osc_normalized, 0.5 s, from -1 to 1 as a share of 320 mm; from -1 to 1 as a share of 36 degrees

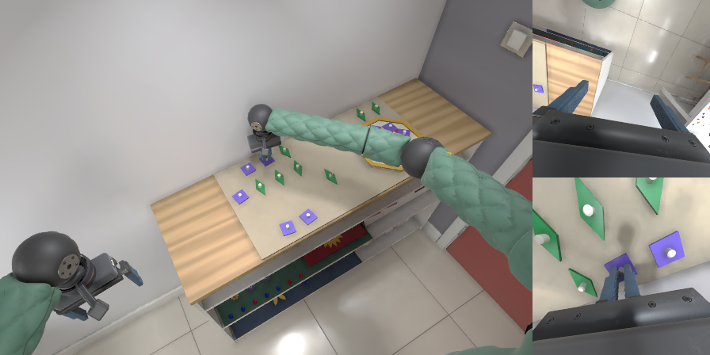R 948 -179 29, 0 -1 -100, 28 96 -1, 11. L 626 397 323, 0 0 -100, 0 100 0, 110. Base. Camera 264 186 990, 51 -26 -82, -55 -83 -8

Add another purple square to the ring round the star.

[-0.001, -0.004, 0.067, 0.000, 0.000, 0.000, 1.00, 0.000, 0.000, 0.000, 0.000, 0.000, 0.000, -1.00, 0.000, 0.000, 0.000]
